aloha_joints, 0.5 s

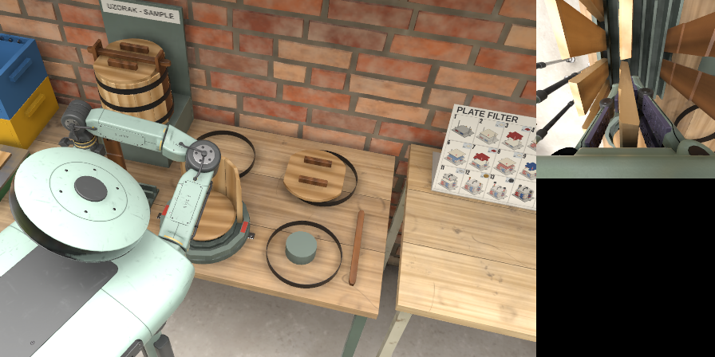R joints -11 104 -74 102 -72 102 6, 429 426 201, 0 0 -100, 93 36 0, 14. Torso joints 618. Base. Camera -174 -586 1423, 56 36 -75, 57 -82 3
[-0.192, 1.818, -1.292, 1.787, -1.262, 1.780, 0.112, 0.12, 0.618, 0.000, 0.000, 0.000]

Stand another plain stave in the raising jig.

[-0.120, 1.843, -1.294, 1.810, -1.234, 1.764, 0.337, 0.00, 0.618, 0.000, 0.000, 0.000]
